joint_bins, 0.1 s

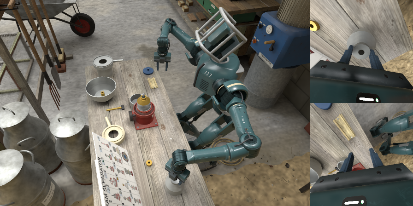R joints 115 68 -94 135 -69 96 -2, 300 -238 927, -1 1 -100, -94 34 1, 48. L joints 116 76 -124 89 -84 82 47, 436 491 819, 1 0 -100, -60 80 0, 48. Torso joints 261. Base. Camera 654 885 1854, -18 -65 -74, -97 25 1

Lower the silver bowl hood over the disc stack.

128 128 128 128 128 128 128 110 131 127 131 133 129 134 134 81 128 128 128 128
